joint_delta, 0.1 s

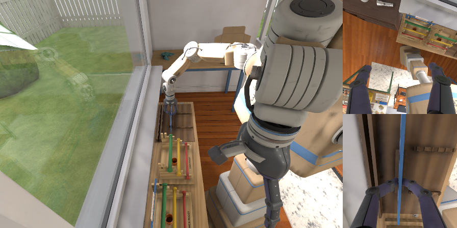R joints 76 63 -123 71 -45 7 -59, 317 -554 954, 0 0 -100, -95 31 0, 0, tips 0 -9 146, 0 8 146. L joints 155 4 -146 73 -81 73 -140, 389 240 1462, 0 0 -100, 0 -100 0, 126, tips 0 75 146, 0 -74 147. Torso joints 734. Base. Camera 562 361 1800, -19 -72 -67, -95 30 -4

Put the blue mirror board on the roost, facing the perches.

R506505501508495496500499t500518490i500473484 L500501500501500499500500 B500500500
